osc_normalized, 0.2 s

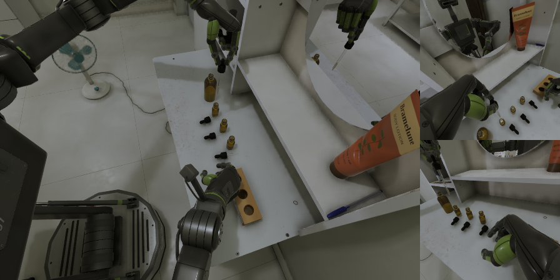R 499 55 54, -19 64 -74, 96 29 0, 17, tips 15 24 124, 15 69 125, 6 43 74, -10 40 66, -22 39 60. L 561 282 238, -4 -36 -93, -98 19 -2, 0, tips 16 -35 124, 16 -58 126, 6 -43 73, -10 -40 64, -21 -39 58. Base. Camera 428 -161 594, 13 50 -86, 98 -19 4

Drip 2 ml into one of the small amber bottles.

[0.000, 0.000, 0.000, 0.000, 0.000, 0.000, 0.64, 0.000, 0.000, 0.000, 0.000, 0.000, 0.000, 0.000, 0.000, 0.000, 0.000, 0.000, 0.000, 0.000, 0.000, 0.000, 0.014, -0.232, -0.116, 0.000, -0.003, -0.156, 1.00, 0.000, 0.000, 0.000, 0.000, 0.000, 0.000, 0.000, 0.000, 0.000, 0.000, 0.000, 0.000, 0.000, 0.000, 0.000, 0.000, 0.000, 0.000]
